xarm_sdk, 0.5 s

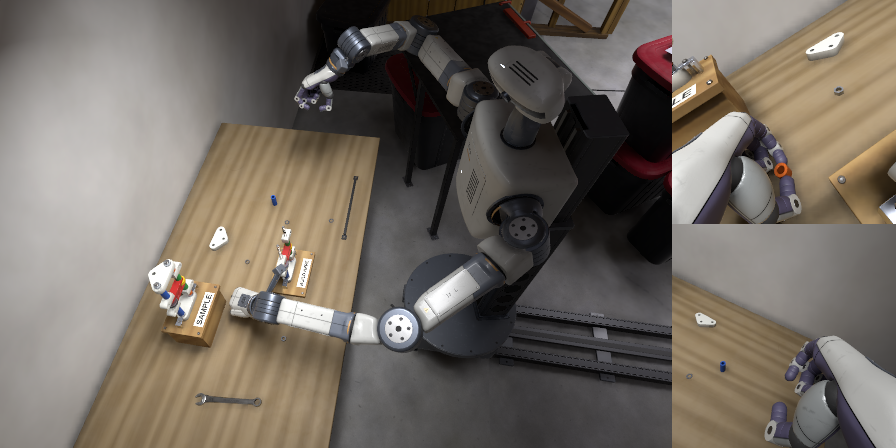R 533 -289 279, 10 30 -95, 98 -20 4, 15, tips 18 25 107, 17 68 108, 7 43 74, -10 40 66, -21 39 59. L 743 188 -2, -4 -24 -97, -93 37 -5, 6, tips 17 -28 106, 19 -55 108, 6 -44 73, -10 -40 65, -21 -39 59. Base. Camera 477 712 1157, 1 -56 -83, -100 4 -4
right.set_servo_cartesian([532.9, -289.5, 278.9, 177.8, -18.5, 79.1])
right.set_gripper_position(135)
right.move_thumb(17.6, 25.4, 106.9)
right.move_index(17.1, 68.2, 107.8)
right.move_middle(6.6, 43.2, 73.8)
right.move_ring(-9.9, 40.2, 65.7)
right.move_little(-21.0, 39.5, 59.3)
left.set_servo_cartesian([742.6, 187.6, -1.8, -177.0, -14.0, -112.6])
left.set_gripper_position(57)
left.move_thumb(17.0, -28.0, 106.4)
left.move_index(18.6, -55.1, 108.3)
left.move_middle(6.1, -43.7, 73.2)
left.move_ring(-9.6, -40.4, 65.1)
left.move_little(-21.2, -38.9, 58.8)
base.move(0.0, 0.0, 0.0)

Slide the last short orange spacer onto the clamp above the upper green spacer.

right.set_servo_cartesian([532.9, -289.2, 278.9, 177.8, -18.5, 79.1])
right.set_gripper_position(137)
right.move_thumb(17.6, 24.7, 106.9)
right.move_index(17.5, 68.5, 107.9)
right.move_middle(6.6, 43.1, 73.8)
right.move_ring(-9.9, 40.2, 65.9)
right.move_little(-20.7, 39.5, 59.3)
left.set_servo_cartesian([738.3, 186.7, 25.9, -177.0, -14.0, -113.6])
left.set_gripper_position(0)
left.move_thumb(17.0, -30.9, 105.1)
left.move_index(18.9, -50.2, 105.9)
left.move_middle(6.1, -43.8, 67.1)
left.move_ring(-9.5, -40.3, 59.4)
left.move_little(-20.0, -39.9, 54.7)
base.move(0.0, 0.1, 0.0)
